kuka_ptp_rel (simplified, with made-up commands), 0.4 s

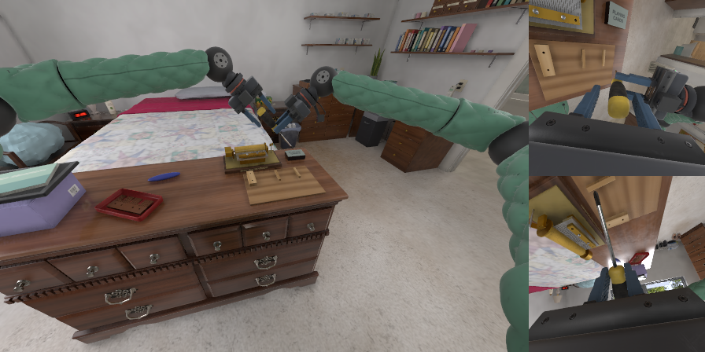R joints 97 51 -84 104 125 -64 -40, 761 -115 228, 0 71 -70, -100 0 0, 26. L joints 108 33 -93 99 125 -57 61, 761 -72 268, 0 -67 -74, 0 -74 67, 58. Torso joints 449. Base. Head -6 35. Camera 144 -10 461, 81 -8 -58, -10 -100 0

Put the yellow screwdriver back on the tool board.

R: PTP_REL {A1 1.82, A2 -0.26, A3 -2.38, A4 1.97, A5 -3.99, A6 -3.35, A7 2.10}
R: GRIP(0.3)
L: PTP_REL {A1 2.15, A2 2.89, A3 1.54, A4 -0.82, A5 3.01, A6 -4.24, A7 -1.79}
